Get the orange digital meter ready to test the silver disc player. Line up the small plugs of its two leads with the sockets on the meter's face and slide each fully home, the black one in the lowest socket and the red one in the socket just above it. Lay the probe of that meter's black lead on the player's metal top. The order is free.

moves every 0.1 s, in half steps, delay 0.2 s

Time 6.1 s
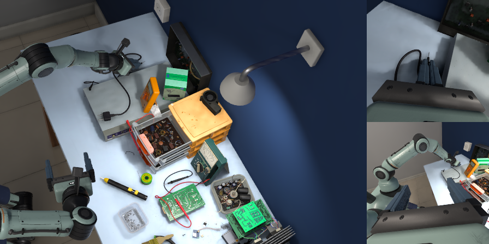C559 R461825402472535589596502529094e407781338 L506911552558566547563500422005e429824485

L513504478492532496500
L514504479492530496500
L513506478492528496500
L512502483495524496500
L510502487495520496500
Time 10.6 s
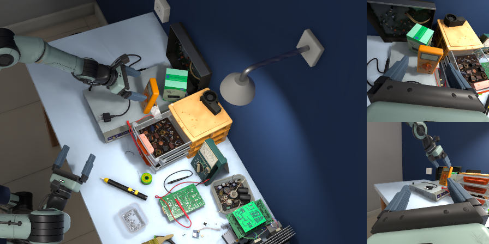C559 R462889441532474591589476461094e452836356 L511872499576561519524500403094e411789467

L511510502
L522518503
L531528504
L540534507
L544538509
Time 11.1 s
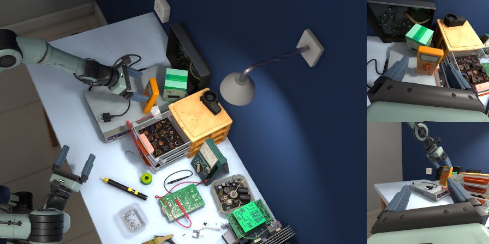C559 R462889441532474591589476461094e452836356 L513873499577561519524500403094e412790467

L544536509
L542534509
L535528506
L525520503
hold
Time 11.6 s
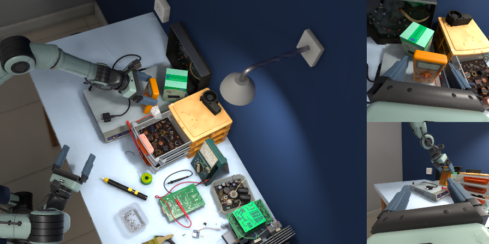C559 R462889441532474591589476462094e452836356 L522880501577561519524500403094e420798469

L506504501
hold
L500500500499500498460
L500500500499500498460
L500500500500500500460
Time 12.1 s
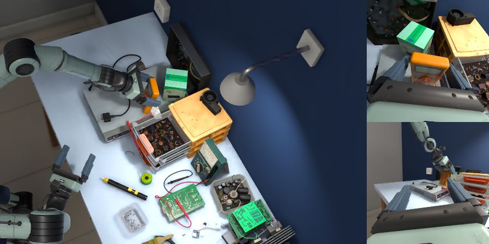C559 R462889441532474591589476462094e452836356 L524882501577561519524500403094e423801470

L500500500500500500490
L500500500500500500490
L500500500500500500490
hold
L500500500
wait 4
L499500506
L497500510
L496496518
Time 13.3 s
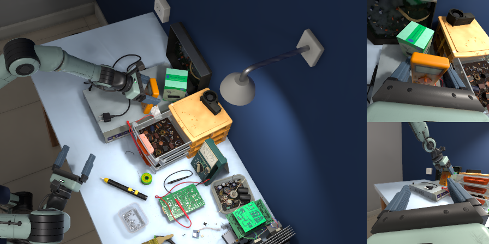C559 R462889441532474591589476462094e452836356 L524882501577561519524500403076e423801470

L495490519
L496476518
L497460510
L498454504
L500458500
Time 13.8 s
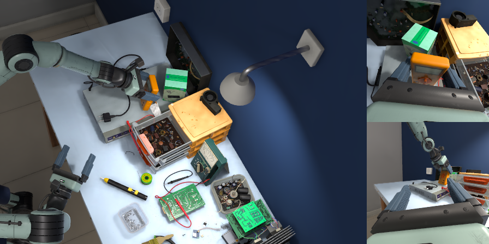C559 R462889441532474591589476462094e452836356 L523881504577561519524500403076e421801473

L500474500
hold
hold
L500498500
hold
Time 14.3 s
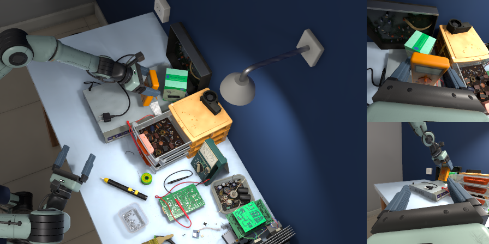C559 R462889441532474591589476462094e452836356 L523875505577561519524500403076e418798475

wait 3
L492498496495498504500
L484496489490494507500
L468490481484488512500
L455486471478482517500
L445486464471478522500
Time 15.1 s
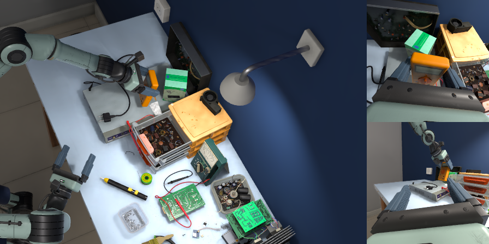C559 R462889441532474591589476462094e452836356 L522874504575563519526498403076e417798476

L439490459468476524500
L435496457467476525500
L433502455468476527500
L432506454468476527500
L434506452468474527500e474486509
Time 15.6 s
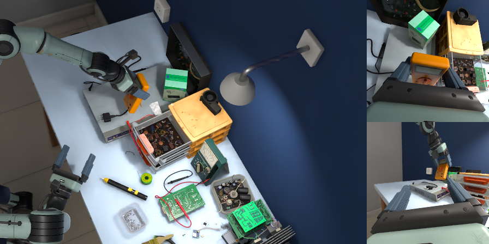C559 R462889441532474591589476462094e452836356 L510872497562577515542484411076e409792478

L434508452467474525500e474488512
L435508454467474525500e477490513
L435512454467474525500e478492511
L435516454467474525500e482496513
L435522454468474527500e485500516
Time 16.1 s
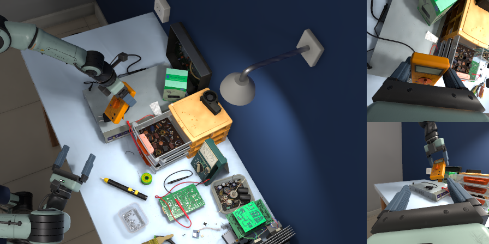C559 R462889441532474591589476462094e452836356 L497874487544589505561474425076e404789480

L436524456468476527500e488502517
L438526454468476527500e489504518
L438526454467476525500e490506520
L438526454468474524500e490508523
L443524458470476523500e489510526
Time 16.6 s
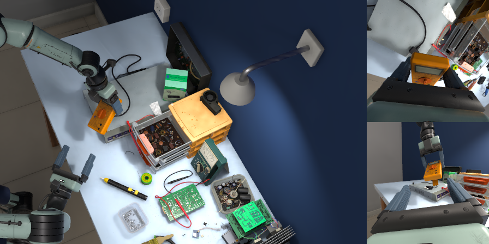C559 R462889441532474591589476462094e452836356 L484878478528596491578472443076e401789482

L453520465475480519500e491510524
L465516474481486515500e494510522
L479508486489492508500
hold
hold
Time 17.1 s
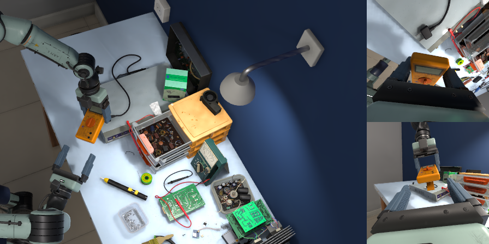C559 R462889441532474591589476462094e452836356 L474883471517596476588475461076e399790487

hold
hold
R503498508
R506494518
R509488536499500498500
R515482549
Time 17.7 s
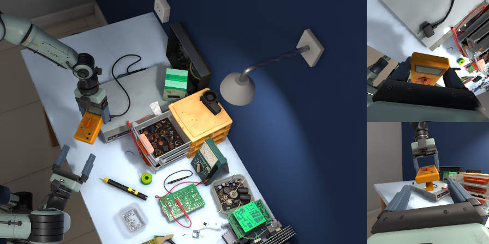C559 R462888441532474591589476461094e452836357 L473883470516596475589475462076e398791488

R519480561
R521480564
R521480564498502501500
R520482560
R515486549
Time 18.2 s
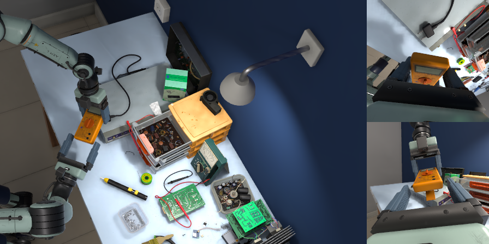C559 R466885452532474591589475462094e451835362 L473883470516596475589475462076e398791488

R512490536
hold
hold
R501500502
R500500500500500500460
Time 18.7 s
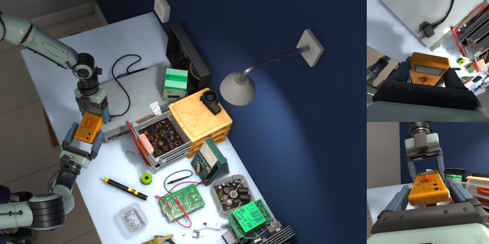C559 R468883460533475591589475461094e451834367 L473883470516596475589475462076e398791488

R500500500500500500460
R500500500500498500460
R500500500500500500490
R500500500500500500490
R500500500500500500490
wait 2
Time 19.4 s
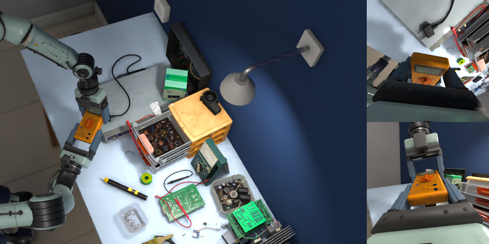C559 R469883460533475591589475461075e451834367 L473883470516596476589475462076e398791488

hold
hold
L502500499500500500518
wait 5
L497490502
L495478506
L491458512
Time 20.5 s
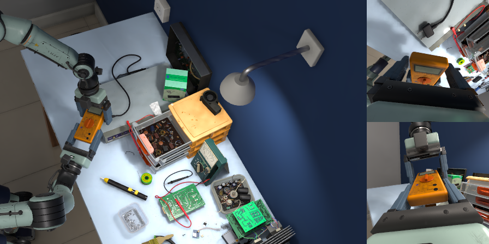C559 R469883460533475591589475461075e451834367 L473883470516596476589475462094e399791488

L489442516
R497502500497494500500 L488434524503500500500
R496506498496488501500 L487436535509498498491e464480495
R494510495491478504500 L484452552519498498500
R491516492486470505500 L484470568529496495492
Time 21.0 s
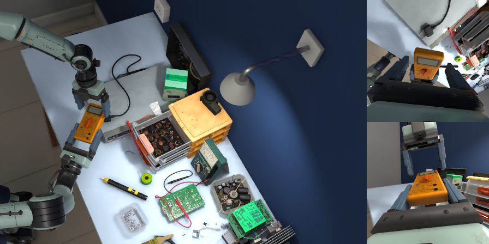C559 R468883460532476592589475463075e451834367 L472874473516596476589476462091e394788487

R489520488483464508500 L483486580538496494500
R488522487482460506500 L485498586542494493492
R488522487480458507500 L486512584545494493500
R488522487480458507500 L486524581547494492492
R486522485480458507500 L487542572547494492500
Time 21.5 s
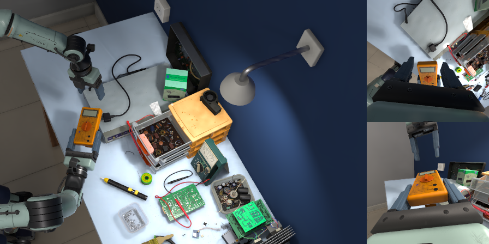C559 R466886459511486598596476486075e450830365 L468869488520598498589481459069e388783484

R486520485482460509500 L490554566547494492492
R490516487485468506500 L489562558547494492500
R493512490489476506500 L492564556547496492492
L491566554548496491500
R498504497 L491564554548494491492
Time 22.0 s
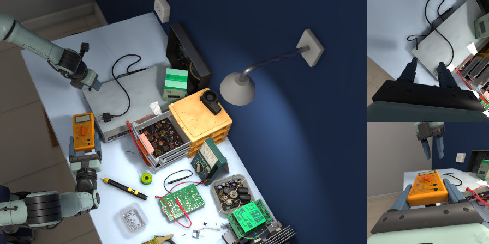C559 R464890456484499599597482516075e449827366 L466878502524592531591490459044e388783484

L493562553547494489500
R500500500500500500500 L495556549543494490500
L497546540536496491500
L497532530526498495500
L499518516
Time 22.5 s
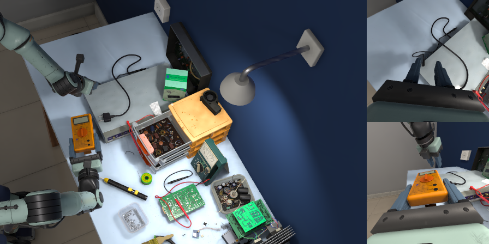C559 R463891455480501598596483520075e449828367 L464891513527576559592498460037e398790487

L499508508509500498497
hold
hold
hold
hold
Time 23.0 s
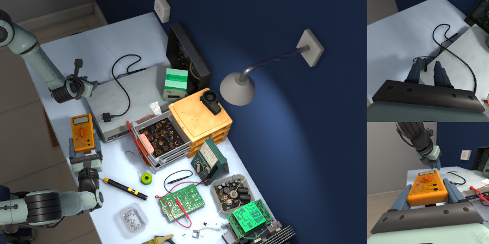C559 R463891455480501598596483520075e449828367 L464894516528569566592500461034e403795489

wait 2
L500504500500500500497
L500510500500502500490
L498520501498504501500
L497528500498506501500
L498532501
L498530501500504500500
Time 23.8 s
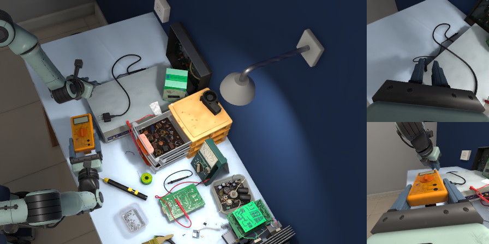C559 R463891455480501598596483520075e449828367 L464896516529569566592500460024e403795490

L498524501
L498518501500502500497
hold
hold
hold
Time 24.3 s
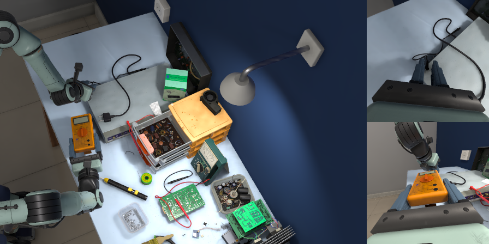C559 R463891455480501598596483520075e449828367 L463901516530570565591500457021e406798492

L500500500500500500479
hold
hold
hold
hold
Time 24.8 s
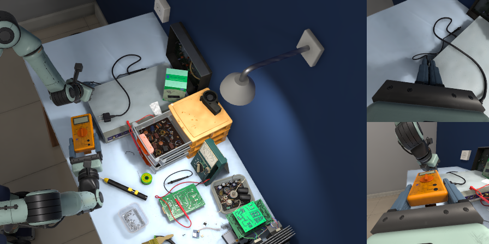C559 R463891455480501598596483520075e449828367 L463902516530570565590500457008e406799492

hold
L500494500
L500486500
L497474500
L494466499498504501500
L482470499495512504500
L469478499490522507500
L453490498487532510500
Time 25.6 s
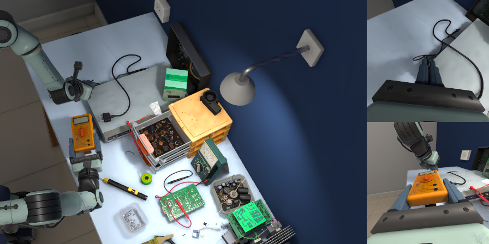C559 R463891455480501598596483520075e449828367 L463899516531570565590500457008e404796491

L445498497484538512500
L439504496482540513500
L438506494481542515500
L438506492481542515500
L442506489484542515500
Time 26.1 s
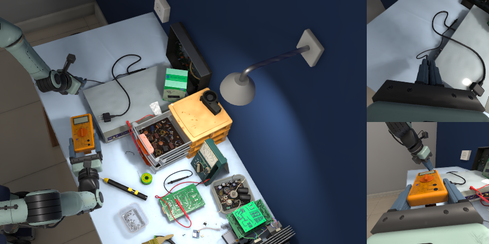C559 R463891455480501598596483520075e449828367 L455896515538577551579501439008e392788489

L447506483488542517500
L450508477490542517500
L455508474493544518500
L458510474495544516500
L458510474495544516500
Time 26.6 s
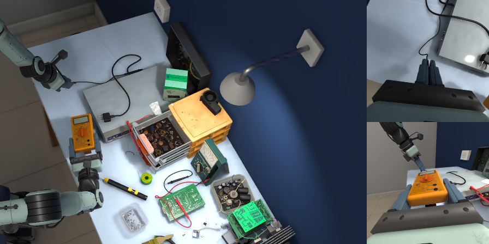C559 R463891455480501598596483520075e449828367 L443897513541586530558501418008e383782485

L458510474495544516500
L458508474495544516500
L457508473495544516500
L457508473495544516500
L455510474495544516500
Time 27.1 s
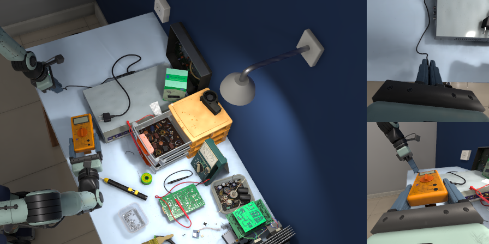C559 R463891455480501598596483520075e449828367 L435899508538591515529503405008e379780483

L456510475495544516500
L459508476495540516500
L467506480495532514500
L475504487497524510500
hold
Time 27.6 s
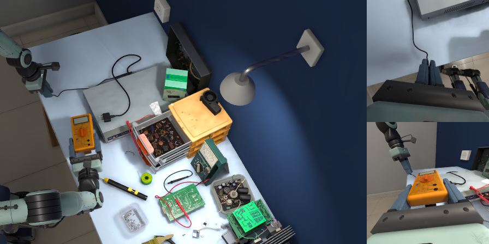C559 R463891455480501598596483520075e449828367 L426901502530595501499502400008e377779482

L493502498
L499500498498502501500
hold
L500500500
hold
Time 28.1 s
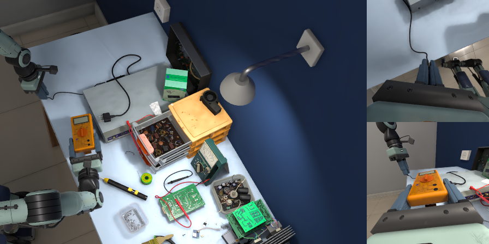C559 R463891455480501598596483520075e449828367 L423901501525597497488500401008e377779482

hold
hold
L493500508500502500500
L484500515502506499500
L466498531502510499500
L451498545500514497500
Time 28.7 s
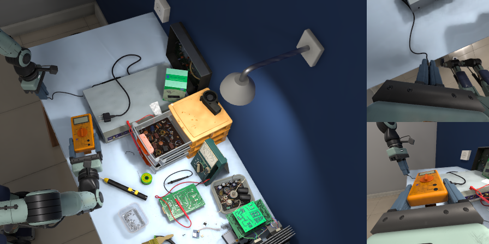C559 R463891455480501598596483520075e449828367 L422901501525597496487500401008e377779482

L441496558499518498500
L434498562499520498500
L431498565500522500500
L430498566502522499500
L431498565502524499500
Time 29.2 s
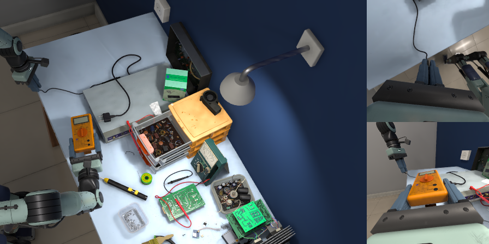C559 R463891455480501598596483520075e449828367 L413901509526596494478500402008e376779483

L436496561500522497500
L457486545498520494500
L484474525497516490500
L524456495495510481500
L557442469496504475500
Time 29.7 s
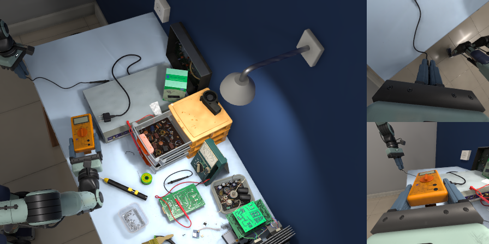C559 R463891455480501598596483520075e449828367 L400900522526596490463500407008e375782487

R498498501500498500500 L581432451493502470500
R495498506501494502500 L593430444491502469500
R491500514500490503500 L598434441490502467500
R487502520500484503500 L601444438490500467500
R485500524500482503500 L606458435491500469500
